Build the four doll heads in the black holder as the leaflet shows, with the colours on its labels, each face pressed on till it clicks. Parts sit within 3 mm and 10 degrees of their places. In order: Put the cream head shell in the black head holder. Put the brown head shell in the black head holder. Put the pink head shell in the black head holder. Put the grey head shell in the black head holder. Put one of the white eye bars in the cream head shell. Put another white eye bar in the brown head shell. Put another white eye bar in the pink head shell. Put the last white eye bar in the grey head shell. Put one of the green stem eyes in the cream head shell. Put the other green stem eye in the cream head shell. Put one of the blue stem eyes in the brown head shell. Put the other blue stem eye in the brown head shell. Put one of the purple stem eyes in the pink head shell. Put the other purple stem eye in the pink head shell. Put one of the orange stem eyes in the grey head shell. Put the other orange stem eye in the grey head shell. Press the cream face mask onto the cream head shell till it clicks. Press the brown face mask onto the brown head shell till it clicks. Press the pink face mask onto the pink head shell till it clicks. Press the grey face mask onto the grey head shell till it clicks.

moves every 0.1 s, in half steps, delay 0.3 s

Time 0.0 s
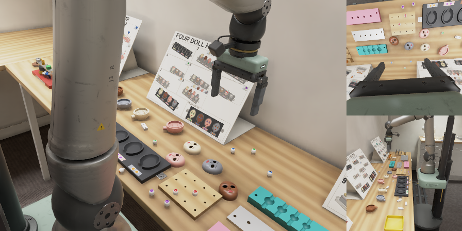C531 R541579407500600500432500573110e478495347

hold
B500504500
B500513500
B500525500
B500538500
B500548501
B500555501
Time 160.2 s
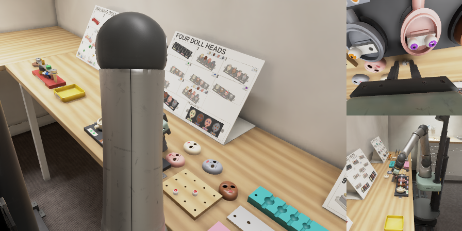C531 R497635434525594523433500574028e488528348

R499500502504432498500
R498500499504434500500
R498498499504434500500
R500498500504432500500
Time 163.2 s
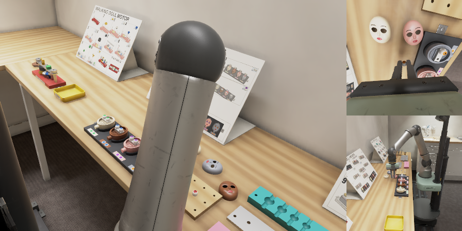C531 R497627434495600502447499415012e507531351

R520502498459506440500
R520504498458504442500
R517510499460504443500
R515520498465504450500
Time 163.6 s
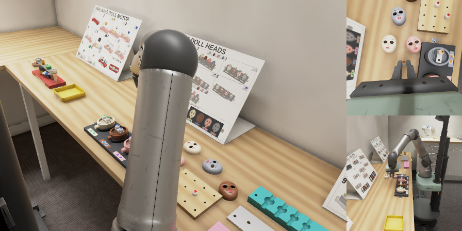C531 R501626433539588473443500418012e499539369

R513528498472502464500e459558552
R507528500487502483500e467534527
R503522499e482514510
R503514499
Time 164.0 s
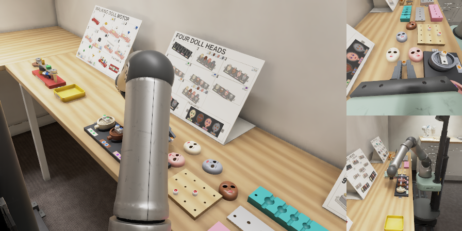C531 R505628433567554450440500420012e490554386

R500508500
hold
hold
hold
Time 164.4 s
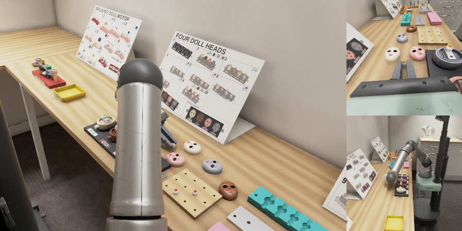C531 R506633433571546446439500420012e485559390

R500500500500500500510
hold
hold
hold
R500500500506500509500
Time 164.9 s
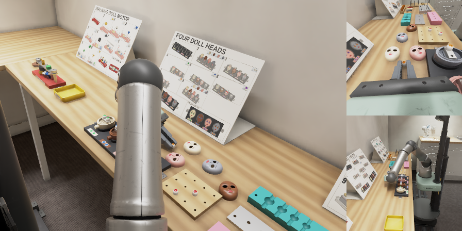C531 R506634433571546446439500420021e485559390

R500498500525500532500
R500496500539500552500
R500496500543500559500
R497498501543500559500
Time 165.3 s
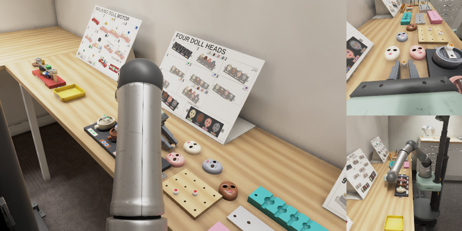C531 R506634433569549447439500420022e486558389

R497500501543500559500
R499504502543500559500
R500506500541500556500
R499504502534500544500
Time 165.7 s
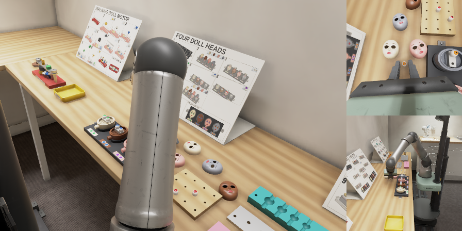C531 R506633433541586469440500420022e498541372

R499502502519500523500
hold
R500500500
hold
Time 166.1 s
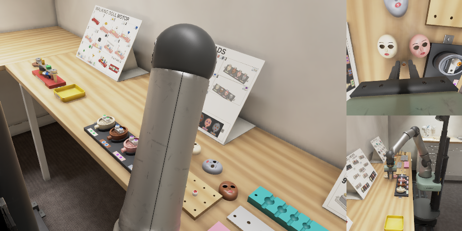C531 R506634433503600498440500420022e507532355

hold
R500500500500500500478
hold
hold
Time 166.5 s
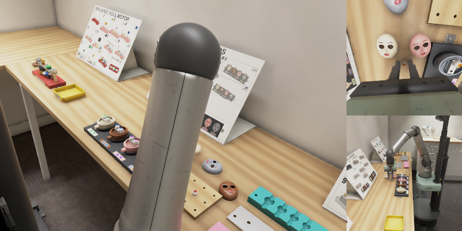C531 R506634433500600500440500420022e507532354

hold
hold
R500488500
R500470500
R498444496500504500500
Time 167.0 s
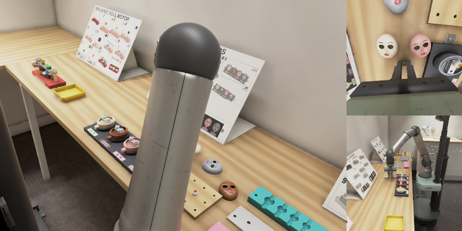C531 R506634433500600500440500420012e507532354

R492426490499506502500
R470430468497510501500
R449448445498516499500
R439472435500516500500
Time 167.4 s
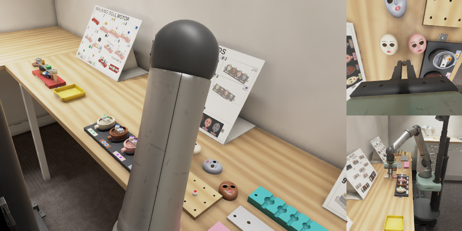C531 R505625433500600501438500421012e506530351

R442494437500514500500
R453510450499510502500
R463516461499506502500
R481520477
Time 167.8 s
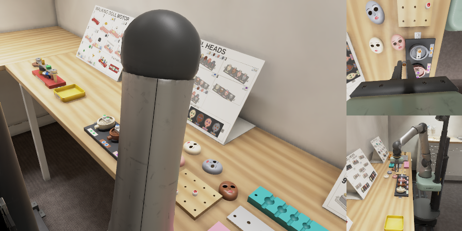C531 R495615421500600501430500429012e498525338

R492518490
R498512499
hold
hold
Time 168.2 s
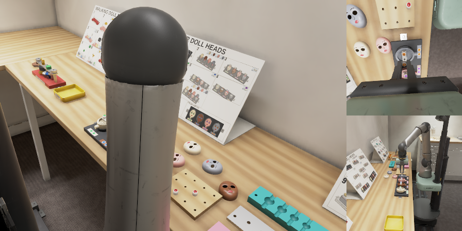C531 R488619414500600500427500432012e494523331

R500500500
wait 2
R500508500
R499516502
R501516503
R500512500
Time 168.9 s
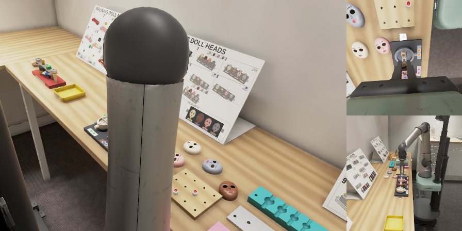C531 R488620414499600500427500431012e494523332

R500512500
R500512500
hold
hold
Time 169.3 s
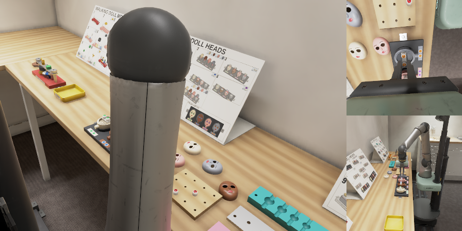C531 R488623414499600500427500431012e495524333

R500500500
hold
R500500500500500500540
R500500500500500500540
R500500500500500500536
hold
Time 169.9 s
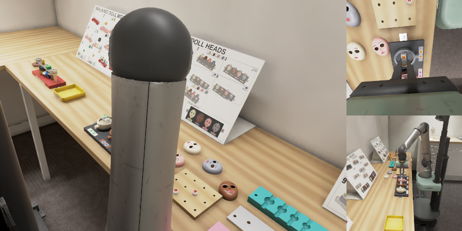C531 R488625414499600500427500431012e495524334

hold
hold
R500498500
R500484500
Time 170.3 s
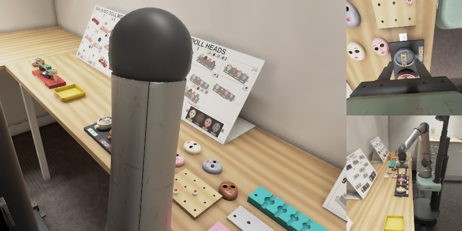C531 R488625414499600500427500431060e495524334

R507468504
R539468521498498499500
R574478543500496500500
R593490554500494500500
R597496557500494500500
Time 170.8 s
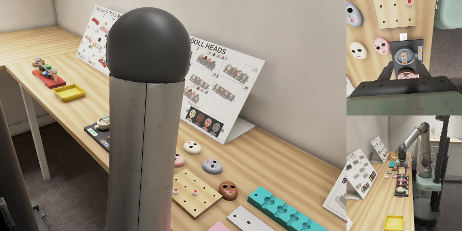C531 R488621414499600500427500431060e495524333

R593506554501494498500
R580514546501496498500
R558526535
R539534524500498500500
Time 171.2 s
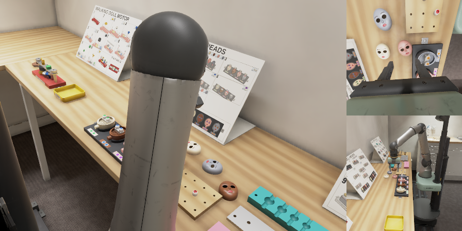C531 R507618425499600500430499429060e502526341

R519530511
R505522503
R500512500
hold
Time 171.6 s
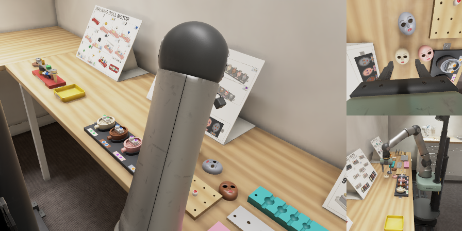C531 R521623433500600499432499427060e510531350

hold
hold
hold
R500514500
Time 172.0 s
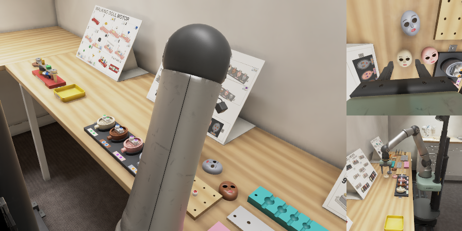C531 R522626434500600500432500427060e510531352

R500528500
R500536500
R498534499
R500526500
R500518500
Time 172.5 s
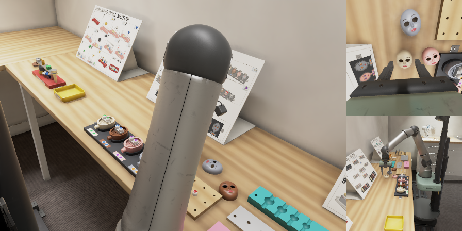C531 R522629434500600500432500427060e511532353

hold
R500502500
hold
hold
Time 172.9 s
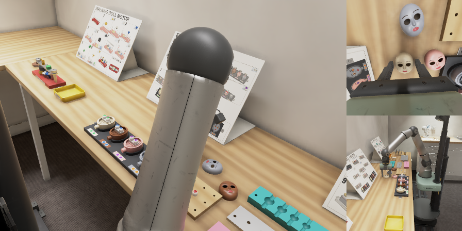C531 R522635434500600500432500427060e512533355

R500500500500500500460
R500500500500500500460
R500500500500500500460
R500500500500500500490
R500488500500500500490
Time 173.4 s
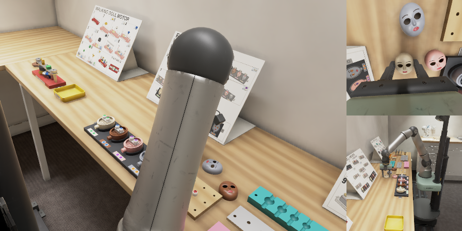C531 R522636434500600500432500427049e512533355

R500470500500500500490
R495444501500492500500
R484420504500480500500
R458416512500464500500
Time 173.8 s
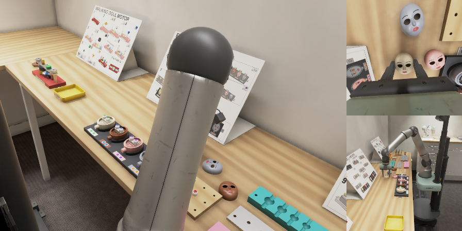C531 R522634434500600500432500427049e512533355

R421436522500446500500
R394464532500436500500
R386486534500430500500
R383498534500426500500
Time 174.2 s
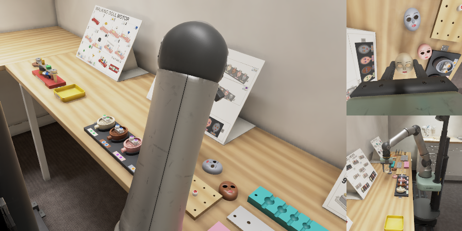C531 R515617436500600500449500414049e509530350

R380500535500424500500
R379500537500424500500
R380500535500426500500
R384502532501434503500
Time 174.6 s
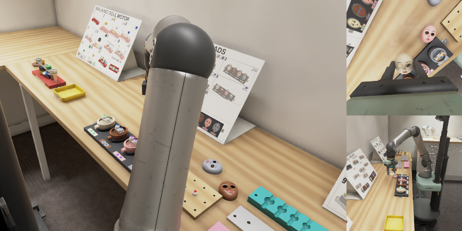C531 R489614443500600500503500400049e505532356

R394504532501446503500
R409508526502458501500
R426514521500472500500
R451518515500486500500
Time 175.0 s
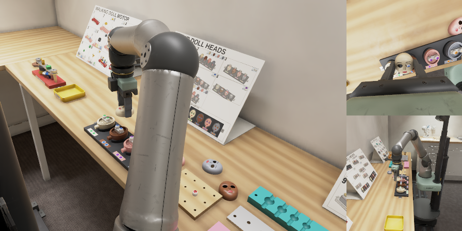C531 R463614451500600500554500416049e501539368

R477522507
R492516502502498501500
hold
hold
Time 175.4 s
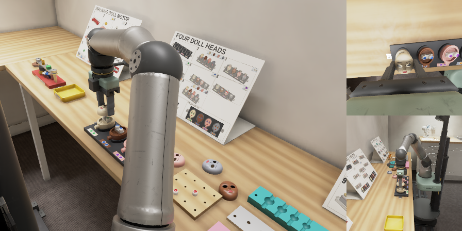C531 R449618455500600499568499427049e494546378

hold
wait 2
R502512501500504500500
R502524501500508500500
R502526501
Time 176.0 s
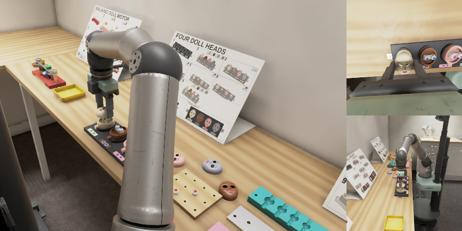C531 R448619455500600500569500427049e494546378

R500520500500502500500
R501514498
R500512500
R502510501
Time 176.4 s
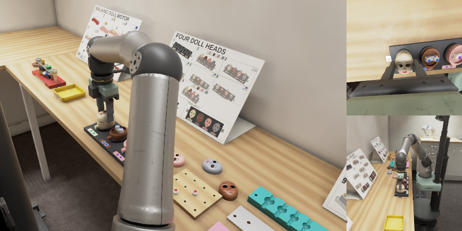C531 R448624455500600500566500425049e494547379

R500510500
R500514500
R502516501
R503516499
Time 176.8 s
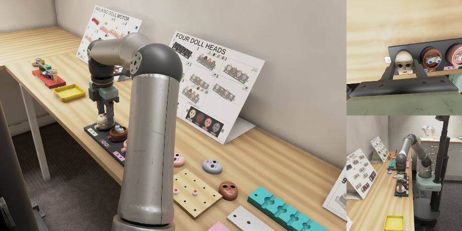C531 R448626455500600500566500425049e494548380

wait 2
R503506499
R503496499
R503490499
R502488501
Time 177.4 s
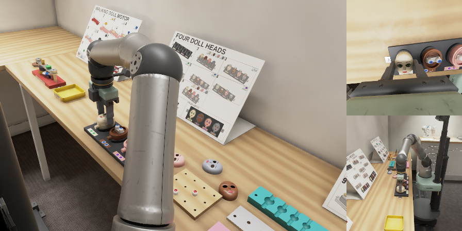C531 R448626455500600501566501425049e494548380

hold
hold
hold
hold
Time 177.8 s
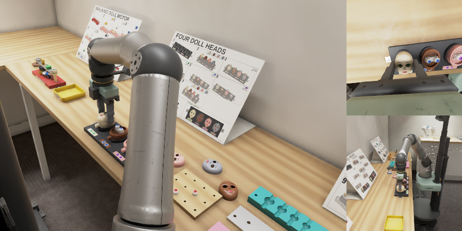C531 R449624455500600500566500425049e495547379

hold
R500506500
R500512500
R500510500
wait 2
R503502499500500500521
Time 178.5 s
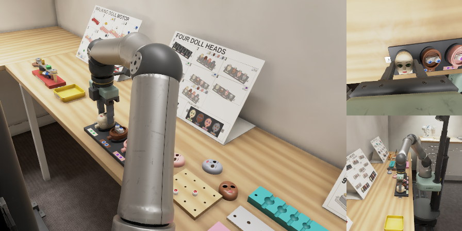C531 R448626455500600500566500425049e494548380

hold
R500500500
hold
R500496500
